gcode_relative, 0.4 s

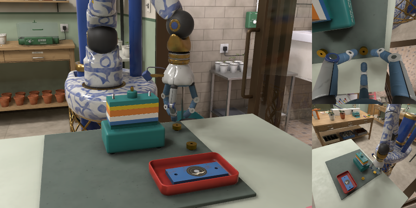R 394 162 60, -1 0 -100, -79 61 1, 37, tips 0 -27 147, 23 13 146, -23 13 147. Base. Camera 1204 -159 365, -91 29 -30, 30 95 1

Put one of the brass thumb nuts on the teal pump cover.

G91 G1 X-0.4 Y-0.3 Z-3.9 A0.1 B0.0 C0.3 S37.2
